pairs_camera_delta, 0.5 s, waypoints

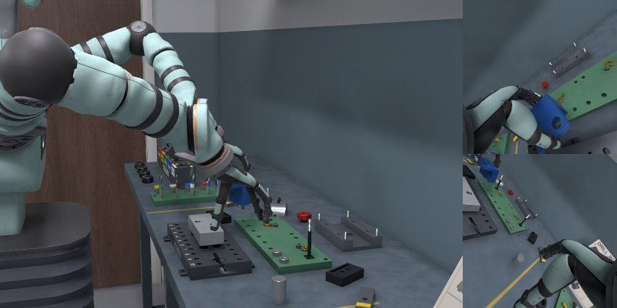R 14 118 991, 1 98 20, 86 -11 50, 81, tips 13 -10 103, 18 89 104, 3 90 105. L 3 68 1423, 1 98 20, -83 12 -54, 66, tips 13 -1 105, 20 -79 106, 5 -79 105. Base. Camera 500, -1 -98 -20

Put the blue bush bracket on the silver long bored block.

R: position x=+0 y=+0 z=+0 thumb thumb_x=+0 thumb_y=+0 thumb_z=+0 | L: position x=-34 y=+30 z=-77 rotation rx=+0.3 ry=+12.7 rz=+2.7 grip=-15 thumb thumb_x=+1 thumb_y=-31 thumb_z=-2 index index_x=-1 index_y=+14 index_z=+1 middle middle_x=-1 middle_y=+16 middle_z=-2 | base forward=+0 left=+0 turn_left=+0.0
